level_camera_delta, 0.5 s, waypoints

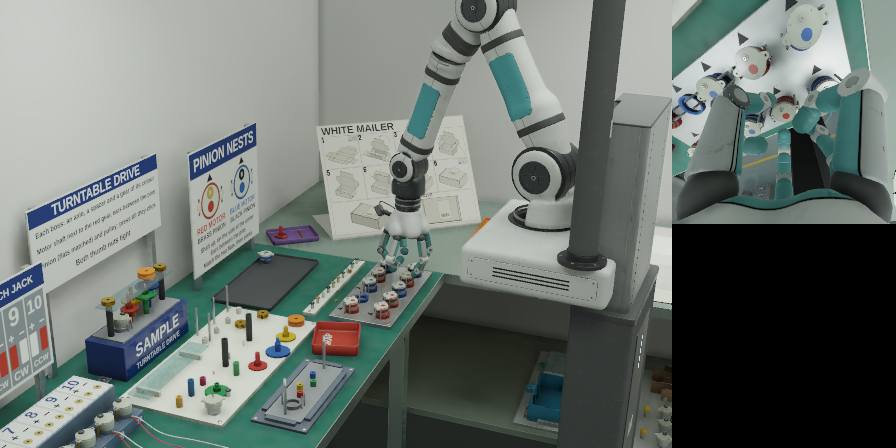R 168 832 1941, 0 100 0, 96 0 -27, 42, tips 0 -29 147, 26 -8 109, 17 23 147, -17 23 146, -26 -8 109. Camera 885, 0 35 94, 100 0 0

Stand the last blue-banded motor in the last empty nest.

R458476518497441501501t500499500i500500500m501500500r500500500l500500500
